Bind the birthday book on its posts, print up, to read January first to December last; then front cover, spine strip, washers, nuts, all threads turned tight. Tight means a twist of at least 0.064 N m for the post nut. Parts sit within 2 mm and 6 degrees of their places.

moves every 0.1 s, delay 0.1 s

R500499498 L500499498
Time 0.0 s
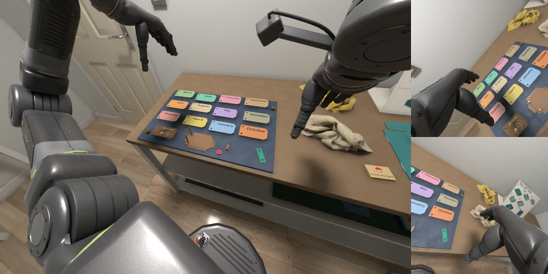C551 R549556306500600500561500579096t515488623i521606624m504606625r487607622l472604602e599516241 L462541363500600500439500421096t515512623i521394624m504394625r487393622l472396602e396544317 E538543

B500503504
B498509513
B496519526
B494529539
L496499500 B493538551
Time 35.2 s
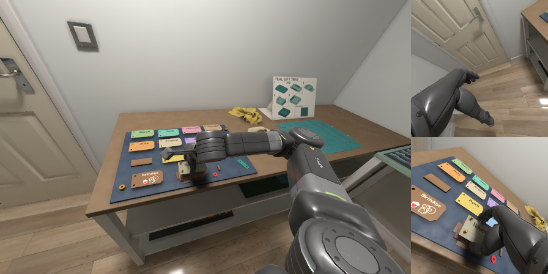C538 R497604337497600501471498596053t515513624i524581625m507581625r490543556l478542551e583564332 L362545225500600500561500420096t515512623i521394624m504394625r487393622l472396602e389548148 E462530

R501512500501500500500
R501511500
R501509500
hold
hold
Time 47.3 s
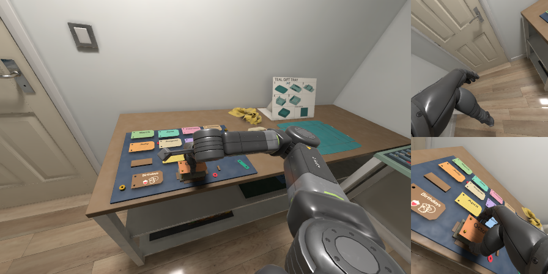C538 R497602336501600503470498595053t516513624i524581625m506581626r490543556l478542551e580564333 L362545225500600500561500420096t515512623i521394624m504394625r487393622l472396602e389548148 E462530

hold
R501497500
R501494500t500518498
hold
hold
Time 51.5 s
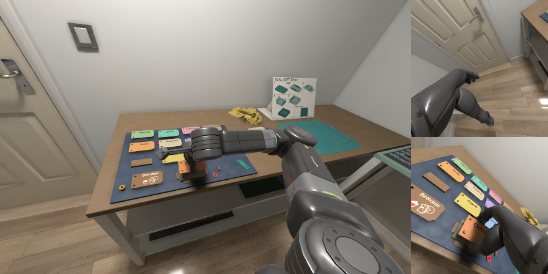C538 R497601337503600503471498596053t515513625i524581625m506581626r490543556l478542551e579564334 L362545225500600500561500420096t515512623i521394624m504394625r487393622l472396602e389548148 E462530

R501500500
R501502500
R501503500
hold
R501501500
hold
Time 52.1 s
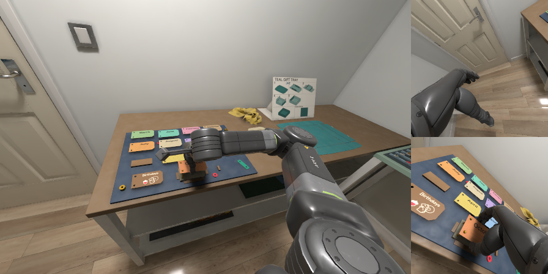C538 R497601337503600503471498596053t515513625i524581625m506581626r490543556l478542551e579564334 L362545225500600500561500420096t515512623i521394624m504394625r487393622l472396602e389548148 E462530

hold
hold
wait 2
R501497499
R501495499
hold
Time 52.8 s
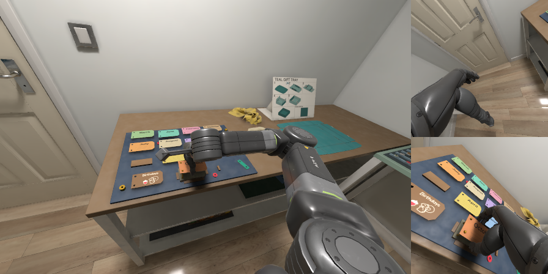C538 R497601337503600503471498596053t516513625i524581625m506581626r490543556l478542551e579564334 L362545225500600500561500420096t515512623i521394624m504394625r487393622l472396602e389548148 E462530

hold
R501499500
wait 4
R501500500499499500500
hold
R501502500
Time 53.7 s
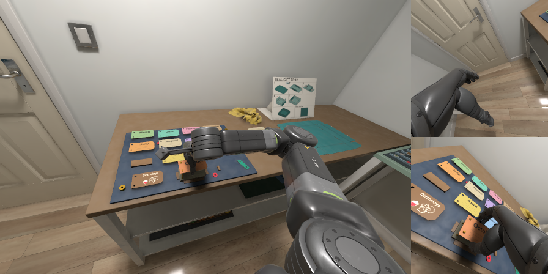C538 R497601337503600503470498595053t516513625i524581625m506581626r490543556l478542551e579564334 L362545225500600500561500420096t515512623i521394624m504394625r487393622l472396602e389548148 E462530

R501503500
hold
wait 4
R501500500
hold
hold
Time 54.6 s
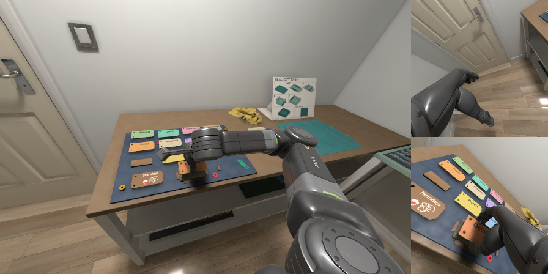C538 R497602337503600502470499595053t516513625i524581625m506581626r490543556l478542551e579564333 L362545225500600500561500420096t515512623i521394624m504394625r487393622l472396602e389548148 E462530

R501502500e499497500
R501506500
R501510500
R501512499
R501513499
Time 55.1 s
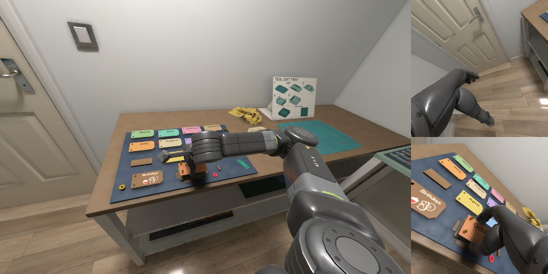C538 R498604337503600502470499595053t516513625i524581625m506581626r490543556l478542551e580564333 L362545225500600500561500420096t515512623i521394624m504394625r487393622l472396602e389548148 E462530

R501512500
R501511500
R500509500
R500505500
R500502500
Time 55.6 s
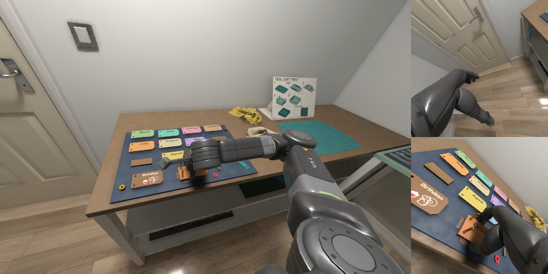C538 R498610336503600502470499595053t516513625i524581625m506581626r490543556l478542551e580566333 L362545225500600500561500420096t515512623i521394624m504394625r487393622l472396602e389548148 E462530

hold
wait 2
Rt500509499i500496500m500495499
Rt499500500i500499500m500499500
Rt500499500i500501500m500501500
Rt500499500i500502500m500502500
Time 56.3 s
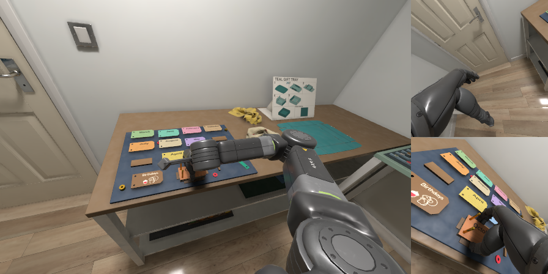C538 R497610336503600502470499595054t515512624i524581625m506581626r490543556l478542551e580567333 L362545225500600500561500420096t515512623i521394624m504394625r487393622l472396602e389548148 E462530

Rt500499500i500503500m500503500
Rt500498500i500503500m500503500
Rt500493500i500506500m500506500r500498504l500499503
Rt500494500r500499504
Rt500496500r500498507l501498506
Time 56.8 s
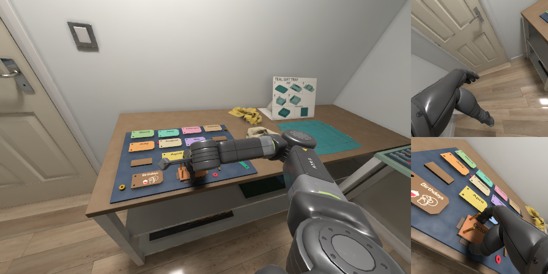C538 R497610336503600502470499595062t515508625i524585625m506585626r490543556l478541551e580567333 L362545225500600500561500420096t515512623i521394624m504394625r487393622l472396602e389548148 E462530

Rl500499503
R501495500r500500504
R501488500r500500502l500500502
R501475500r500500502
R501461500
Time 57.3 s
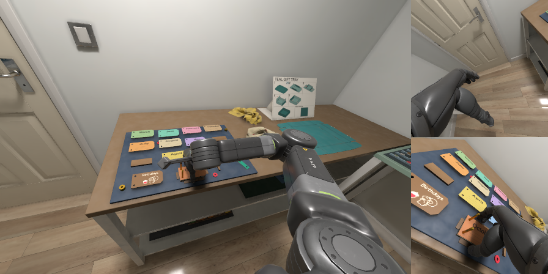C538 R498609336503600502470499595069t515504625i524589625m506589626r490541564l478540556e580566333 L362545225500600500561500420096t515512623i521394624m504394625r487393622l472396602e389548148 E462530

R504459512r500500502l501500502
R510470532
R516486550499501501500
R519496558e525493488
R519500560r500499500
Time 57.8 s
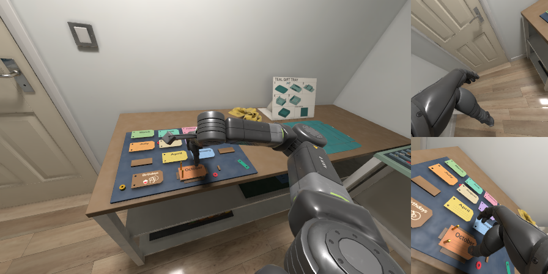C538 R500595347503600502470499595069t515504625i524589625m506589626r490541566l479539559e584561332 L362545225500600500561500420096t515512623i521394624m504394625r487393622l472396602e389548149 E462530

R519502560501500501500
R518505559
R518507560501500501500
R518508559500500501500
R518507559
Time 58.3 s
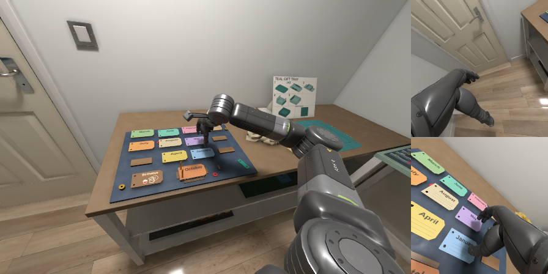C538 R509596375502600501471499596069t515504625i524589625m506589626r490540566l479539559e591560328 L362544225500600500561500420096t515512623i521394624m504394625r487393622l472396602e389548148 E462530

R518508559501500501500
R518508560501500501500e488501506
R517508557
R516506555501501501500
R513506545
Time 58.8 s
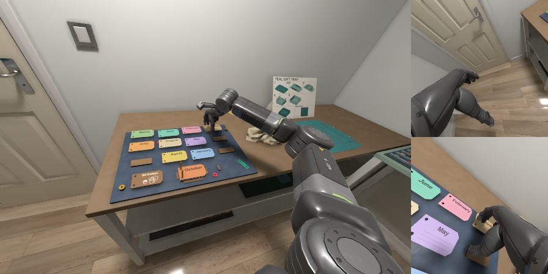C538 R517600403501600501470500596069t515504625i524589625m506589626r490540566l479539559e586561330 L362545225500600500560500420096t515512623i521394624m504394625r487393622l472396602e389548148 E462530

R509504533501500501500
R505502519
hold
hold
R500499499
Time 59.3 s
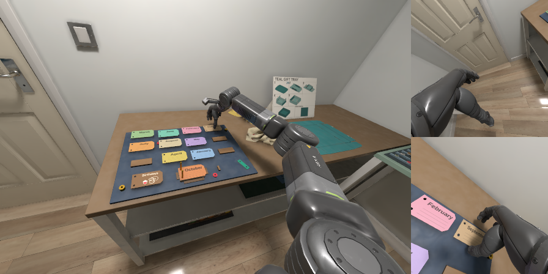C538 R522602418500600501471499596069t515504625i524589625m506589626r490540566l479539559e579562333 L362545225500600500561500420096t515512623i521394624m504394625r487393622l472396602e389548148 E462530

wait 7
R501498499
hold
hold
hold
R501504500
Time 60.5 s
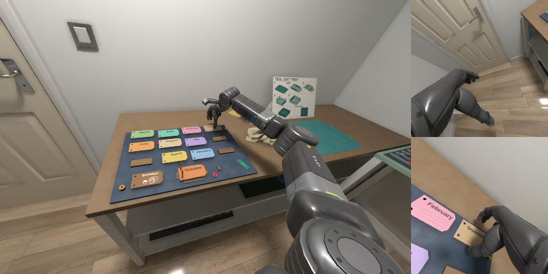C538 R521602418500600501471499596069t515504625i524589625m506589626r490540566l479539559e579562333 L362545225500600500561500420096t515512623i521394624m504394625r487393622l472396602e389548148 E462530

R501509500
R501516500
R501517499
R501516499
R501513499
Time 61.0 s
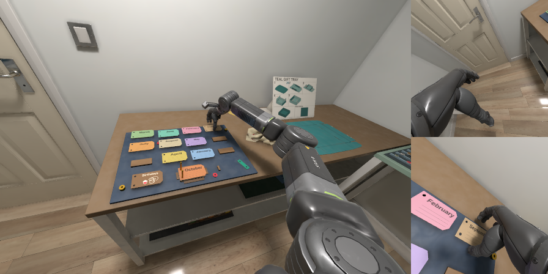C538 R522608418500600501471499596069t515504625i524589625m506589626r490540566l479539559e579564333 L362545225500600500561500420096t515512623i521394624m504394625r487393622l472396602e389548148 E462530

hold
hold
hold
Rt500502500i500497500m500497500
Rt500508500i500491500m500492500
Rt500511500i500488500m500488500
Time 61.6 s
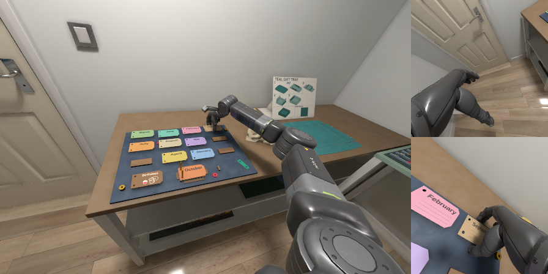C538 R522611418500600501471499596069t515504625i524588625m506588626r490540566l479539559e579565333 L362545225500600500561500420096t515512623i521394624m504394625r487393622l472396602e389548148 E462530

Rt500511500i500489500m500489500
Rt500499500i499500500m500494500
Rt500505500i499499500m500498499r500500499
Rt501513499i499496499m500496498r500500497l500500498
Rt501520498i499491499m500494498
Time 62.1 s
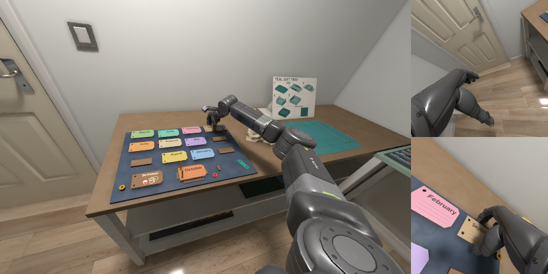C538 R522611418500600501471499596055t515509625i524580625m506579626r490540566l479539559e579565333 L362545225500600500561500420096t515512623i521394624m504394625r487393622l472396602e389548148 E462530

Rt501518498r500500497l501500497
R501493500t501519497i500490499m500491498r500500497
R500485498r500500497l501500498
R499475493t501518498m499490498r500500497l500500498
R497471484i499490499r500500497l500500498
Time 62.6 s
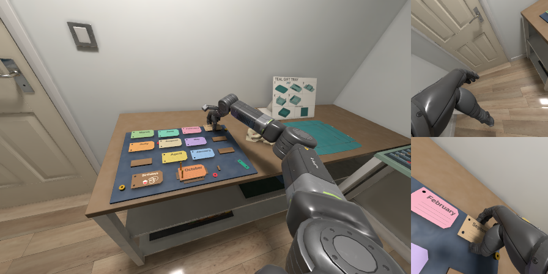C538 R522609418500600501471499596053t515512624i524580625m507580625r490540562l479540556e579565333 L362545225500600500561500420096t515512623i521394624m504394625r487393622l472396602e389548148 E462530

R493475468
R489482454m500491498r500501497l500501498e523491490
R488489445
R488491443
R487493442r499501499l500501498
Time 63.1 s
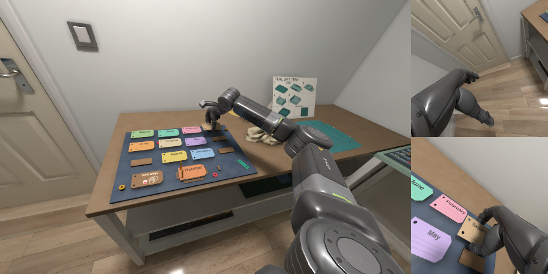C538 R518599403500600502471498596053t515511624i524579625m506579625r491540558l479540553e587561329 L362545225500600500561500420096t515512623i521394624m504394625r487393622l472396602e389548148 E462530

R486493443
R486493443
R486493442r500502499
R487494443
R487496442
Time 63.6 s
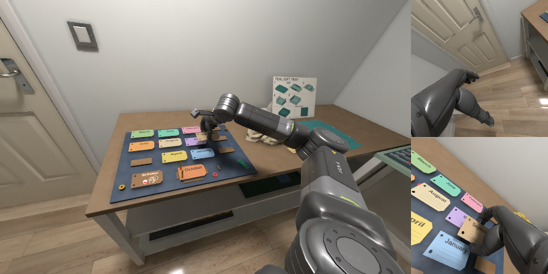C538 R511595373499600502471498596053t515511624i524579625m506579625r490542556l478541551e594560326 L362545225500600500561500420096t515512623i521394624m504394625r487393622l472396602e389548148 E462530

R487498442e495497503
R486500442
R487501446
R488502451
R491504464
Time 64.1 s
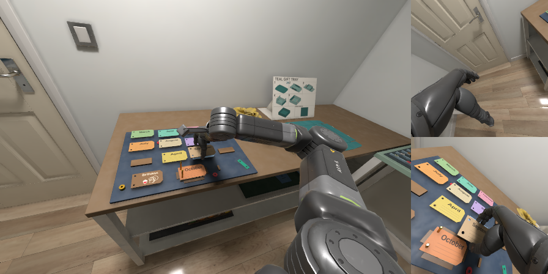C538 R505595349499600502471498596053t515511624i524579625m506579625r490543556l478541551e591559327 L362545225500600500561500420096t515512623i521394624m504394625r487393622l472396602e389548148 E462530

R494505476
R498504489
hold
hold
hold
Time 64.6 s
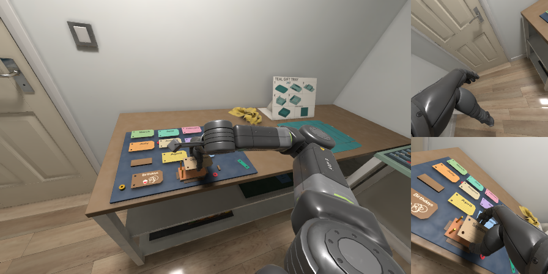C538 R502597338499600502471498596053t515511624i524579625m506579625r490543556l478541551e587560330 L362545225500600500560500420096t515512623i521394624m504394625r487393622l472396602e389548148 E462530

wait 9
R500500500
hold
hold
hold
R496499498
R491500497
R489501497
R490503498500500501500
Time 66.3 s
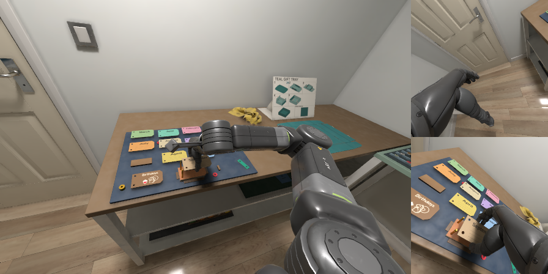C538 R501597337499600502471498596053t515511624i524579625m506579625r490543556l478541551e585561331 L362545225500600500561500420096t515512623i521394624m504394625r487393622l472396602e389548148 E462530

R494503498
R498504499
R500504499
R501504500
hold
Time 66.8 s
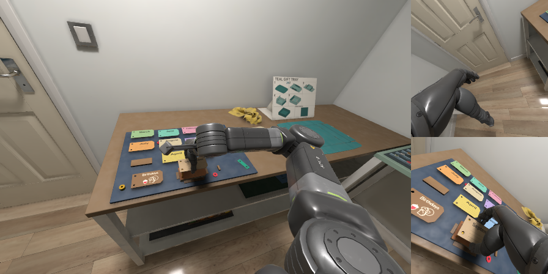C538 R498599337499600501471498596053t515511624i524579625m506579625r490543556l478541551e582562332 L362545225500600500561500420096t515512623i521394624m504394625r487393622l472396602e389548148 E462530

hold
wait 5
R501502500
R501503500
R501505500
R500504499
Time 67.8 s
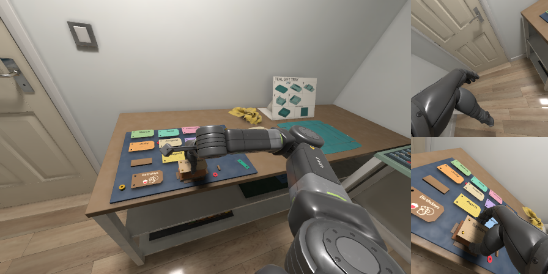C538 R498600337499600502471498596053t515511624i524579625m506579625r490543556l478541551e582563332 L362545225500600500561500420096t515512623i521394624m504394625r487393622l472396602e389548148 E462530

hold
hold
R501500500
hold
hold
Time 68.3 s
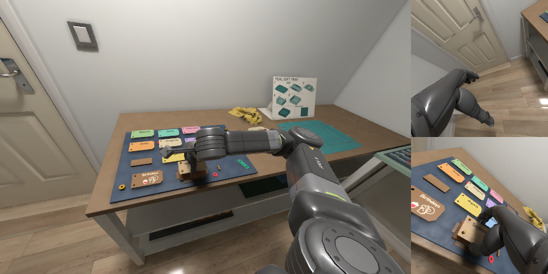C538 R498601337499600501471498596053t515511624i524579625m506579625r490543556l478541551e582563332 L362545225500600500561500420096t515512623i521394624m504394625r487393622l472396602e389548148 E462530

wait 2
R501502500
R501505500
R501509500
R501511500
R501512500
